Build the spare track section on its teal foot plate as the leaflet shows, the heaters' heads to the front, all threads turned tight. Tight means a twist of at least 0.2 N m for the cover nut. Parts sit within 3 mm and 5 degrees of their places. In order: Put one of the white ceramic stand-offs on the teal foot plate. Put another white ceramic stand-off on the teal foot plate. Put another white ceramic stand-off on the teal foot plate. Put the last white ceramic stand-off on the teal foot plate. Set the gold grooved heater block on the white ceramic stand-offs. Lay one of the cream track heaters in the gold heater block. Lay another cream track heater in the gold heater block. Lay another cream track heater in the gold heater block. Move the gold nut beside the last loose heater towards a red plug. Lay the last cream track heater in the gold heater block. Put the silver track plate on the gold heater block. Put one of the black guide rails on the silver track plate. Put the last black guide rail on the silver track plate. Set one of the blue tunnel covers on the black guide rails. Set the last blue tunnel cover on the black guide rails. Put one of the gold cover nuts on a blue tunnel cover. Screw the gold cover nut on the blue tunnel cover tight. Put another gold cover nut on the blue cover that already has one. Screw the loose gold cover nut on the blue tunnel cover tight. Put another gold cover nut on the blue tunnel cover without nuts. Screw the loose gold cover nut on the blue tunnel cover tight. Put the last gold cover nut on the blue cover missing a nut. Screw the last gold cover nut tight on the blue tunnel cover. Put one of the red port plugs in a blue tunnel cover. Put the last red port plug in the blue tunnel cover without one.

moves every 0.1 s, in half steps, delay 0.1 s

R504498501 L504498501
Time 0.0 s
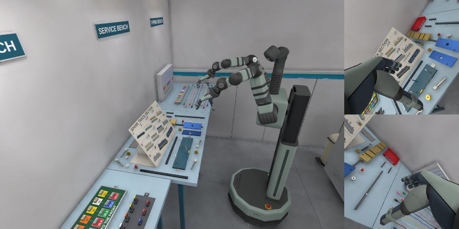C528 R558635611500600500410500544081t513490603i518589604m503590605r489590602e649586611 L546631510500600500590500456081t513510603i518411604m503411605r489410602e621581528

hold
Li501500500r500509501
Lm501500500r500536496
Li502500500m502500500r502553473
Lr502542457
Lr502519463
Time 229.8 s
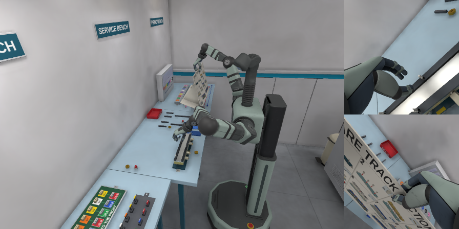C528 R553612651524597493407525526000t513531604i518541605m503542605r490540602e602584597 L503681499499600508596503474024t513479604i519443605m505443605r492466555e535612428

hold
hold
B503507500
B508518500
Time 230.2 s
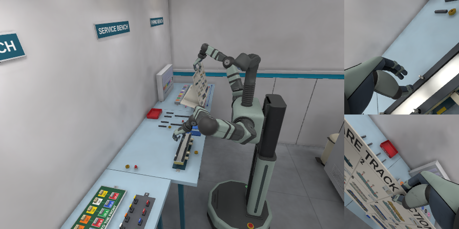C528 R553612651524597493407525526000t513531604i518541605m503542605r490540602e602584596 L502681499499600508596503474024t513479604i519443605m505443605r492466555e534612427

B514531500
B519541501
B523550501
B525554501
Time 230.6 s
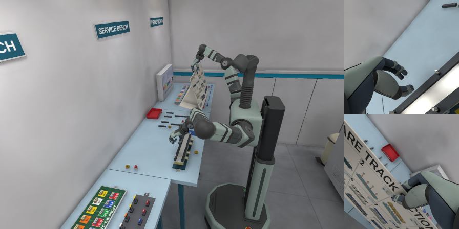C528 R545612641524597493407525526000t513532604i518541605m503542605r490540602e594584586 L494681490499600508596503474024t513479604i519443605m505443605r492466555e526612417

B526555500
Rt503526487i497481489m500499500 B524553500
B522547500
B518539500
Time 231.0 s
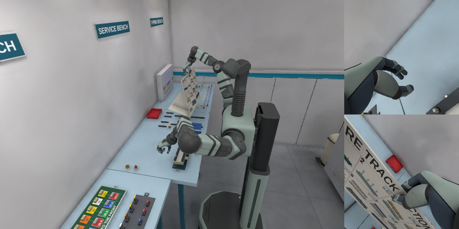C528 R527612620524597493407525526000t513532604i518541605m503543605r490541602e577584566 L477681468499600508596503474024t513479604i519443605m505443605r492466555e510612397

B513529501
L505496504 B507517501
hold
hold
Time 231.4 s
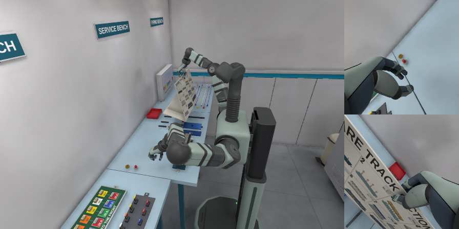C528 R517612607524597493407525526000t513532604i518541605m503543605r490541602e568584555 L467681456500600508597503474024t513479604i519443605m505443605r492466555e500612385

hold
hold
hold
hold
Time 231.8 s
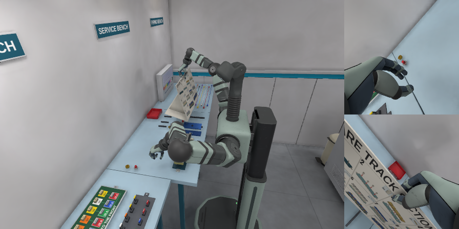C528 R519613610524597493407525526000t513532604i518542605m503542605r490540602e568584555 L468681458499600508596503474024t513479604i519443605m505443605r492466555e501612386

hold
hold
hold
hold
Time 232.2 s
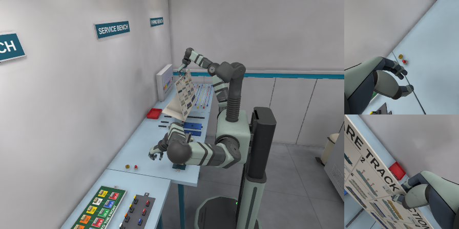C528 R518612608524597493407525525000t513532604i518541605m503543605r490541602e567584555 L468681457499600508597503474024t513479604i519443605m505443605r492466555e501612385

L499488485500502500500
L497478469500506500500
L493476440498514499500
L489482415496520500500
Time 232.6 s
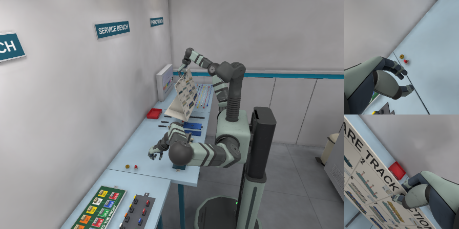C528 R518612609524597493407525525000t513532604i518542605m503543605r490540602e568584555 L467679454499600508596503472024t513479604i519443605m505443605r492466555e503612381

L488482395496524500500
L486482388496526500500
L485482386496528500500
L485482387496528500500
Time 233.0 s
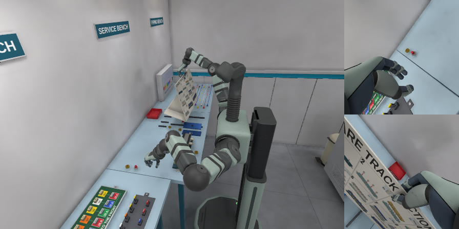C528 R518612608524597493407525526000t513532604i518542605m503543605r490540602e567584555 L464674433500600505590502456024t513479604i519443605m505443605r492466555e516624361

L486482394495526502500
L488484406495524502500
L491488426496520500500
L494492449496514500500
